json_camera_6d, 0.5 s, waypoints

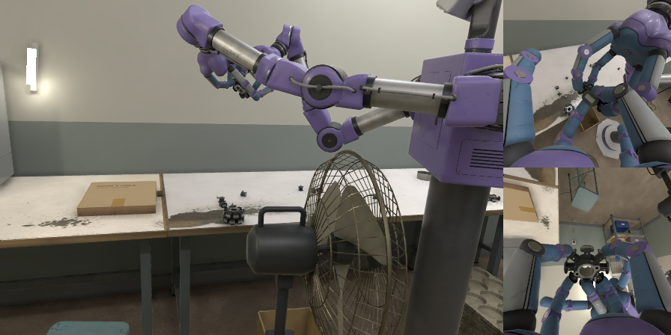R -28 -281 1246, -63 72 -30, -1 -39 -92, 81, tips 0 -50 178, 49 1 179, -1 50 179, -51 -1 180. L -63 -294 1224, 33 35 87, 67 -74 4, 11, tips 0 24 181, 116 0 177, -3 -7 172, -116 0 177. Camera 1342, 5 -97 -25
{"right": {"position": [-0.028, -0.281, 1.246], "rotation": [0.776, 0.576, -0.256, -0.013, -0.392, -0.920], "gripper": 0.081, "thumb": [0.000, -0.050, 0.178], "index": [0.049, 0.001, 0.179], "middle": [-0.001, 0.050, 0.179], "ring": [-0.051, -0.001, 0.180]}, "left": {"position": [-0.063, -0.294, 1.224], "rotation": [-0.663, -0.572, 0.483, 0.671, -0.740, 0.043], "gripper": 0.011, "thumb": [0.000, 0.024, 0.181], "index": [0.116, 0.000, 0.177], "middle": [-0.003, -0.007, 0.172], "ring": [-0.116, 0.000, 0.177]}}

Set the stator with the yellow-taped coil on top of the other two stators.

{"right": {"position": [-0.035, -0.287, 1.248], "rotation": [0.765, 0.591, -0.257, -0.002, -0.397, -0.918], "gripper": 0.067, "thumb": [0.000, -0.022, 0.166], "index": [0.004, 0.000, 0.157], "middle": [-0.001, 0.005, 0.157], "ring": [-0.005, 0.000, 0.156]}, "left": {"position": [-0.067, -0.300, 1.225], "rotation": [-0.687, -0.536, 0.490, 0.675, -0.721, 0.158], "gripper": 0.001, "thumb": [0.000, -0.011, 0.158], "index": [0.116, 0.000, 0.177], "middle": [0.000, 0.018, 0.151], "ring": [-0.116, 0.000, 0.177]}}
